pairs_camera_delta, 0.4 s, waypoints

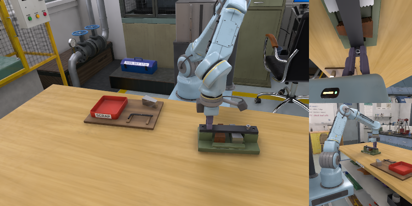R 179 71 747, 7 84 53, -6 54 -84, 12. Camera 549, -7 -84 -53

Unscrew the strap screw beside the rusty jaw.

position x=+5 y=-1 z=+1 rotation rx=-4.2 ry=-46.5 rz=-29.3 grip=-12
